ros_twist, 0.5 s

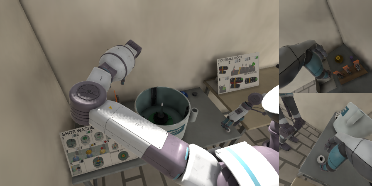R 471 -321 65, 1 -1 -100, 0 100 -1, 58, tips 21 19 153, 33 97 155, 9 97 155. L 778 428 407, -1 1 -100, -2 -100 -1, 62, tips 22 -16 154, 34 -99 155, 9 -99 155. Base. Camera -14 474 1021, 72 -18 -67, -27 -96 -3

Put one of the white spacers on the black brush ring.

right_twist: {linear: {x: 0.001, y: 0.003, z: -0.044}, angular: {x: 0.00, y: 0.00, z: 0.00}}
right_gripper: {position: 0.047}
right_thumb: {thumb_x: 0.000, thumb_y: 0.010, thumb_z: 0.000}
right_index: {index_x: 0.000, index_y: -0.010, index_z: 0.000}
right_middle: {middle_x: 0.000, middle_y: -0.008, middle_z: 0.000}
left_twist: {linear: {x: 0.000, y: 0.000, z: 0.000}, angular: {x: 0.00, y: 0.00, z: 0.00}}
left_gripper: {position: 0.062}
left_thumb: {thumb_x: 0.000, thumb_y: 0.000, thumb_z: 0.000}
left_index: {index_x: 0.000, index_y: 0.000, index_z: 0.000}
left_middle: {middle_x: 0.000, middle_y: 0.000, middle_z: 0.000}
cmd_vel: {linear: {x: 0.000, y: 0.000}, angular: {z: 0.000}}
